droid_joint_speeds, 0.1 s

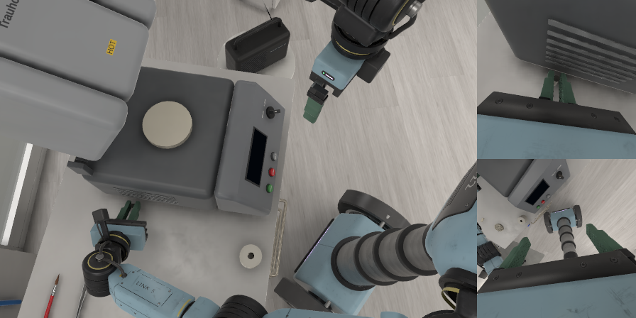R joints 120 10 -86 91 -61 98 -96, 356 22 439, 0 0 -100, 0 -100 0, 110. L joints 48 33 -30 32 -84 66 -87, 607 358 39, 44 -63 -64, -82 -57 0, 11. Torso joints 420. Camera 286 340 963, 20 -25 -95, -78 -62 0

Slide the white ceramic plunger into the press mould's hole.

[0.01, -0.01, 0.00, 0.01, 0.01, 0.00, 0.02, 0.00, -0.44, 0.38, 0.01, 1.11, 0.01, -0.08, 0.66, 1.00, 0.000]
